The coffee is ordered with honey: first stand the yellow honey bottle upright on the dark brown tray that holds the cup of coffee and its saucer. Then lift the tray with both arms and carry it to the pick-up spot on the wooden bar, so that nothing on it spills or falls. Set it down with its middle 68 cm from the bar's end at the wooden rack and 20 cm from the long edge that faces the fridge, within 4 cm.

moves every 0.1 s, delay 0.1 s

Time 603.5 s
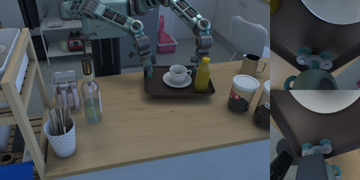C537 R522680526528596497486501401000e443601562 L588680526501600501447499585000e543590581

R508517499 L509518501
R503513499497500495500 L504514501
R501509499e495508492 L502510501
R500506500e494507492 L501506501
hold
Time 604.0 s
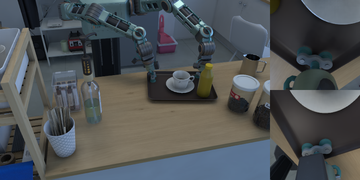C537 R526688526529595495486499401000e447609563 L592688526500600500447500585000e548598580

hold
hold
R500503499500500496530 L501501500500500500530
hold
hold
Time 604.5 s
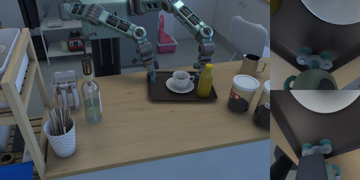C537 R526688526529595495486499401000e447610563 L592689526500600500447500585000e549598580

hold
hold
R499501500500500499500
R498497501 L499496501
R496490502501500502500 L500489503
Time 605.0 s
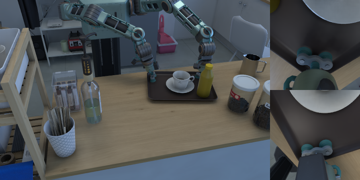C537 R526688526532595495486500401040e445610561 L592689526500600500447500585040e549598580

R490480505501500504500 L500479506
R482470508501500505500 L501468510
R473465509501500508500 L503461517500499500500
R466464509502500513500 L505458523
R464467509503500515500 L507461526
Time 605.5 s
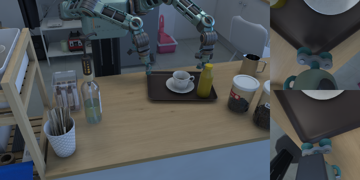C537 R516675529522598496486500401040e441598562 L593674532500600499447501584040e547588584

R465470509503500514500 L509465527
R470476507502500512500 L508472523
R477483505501500509500e498489506 L505480516
R486490503501500506500e500497502 L503488509
R494496501e501500501
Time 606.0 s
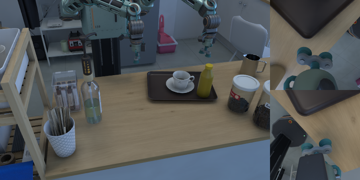C537 R501662533502600499486499401040e438585567 L597658543500600499446501584040e544574593

hold
hold
hold
hold
hold
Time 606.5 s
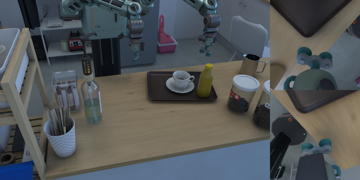C537 R500661533500600500485500401040e438585567 L597658544500600500447500584040e544574593

hold
hold
hold
hold
hold
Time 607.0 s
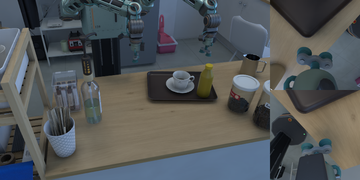C537 R500661533500600500485500401040e438585567 L597658543500600500446500584040e544574593

done
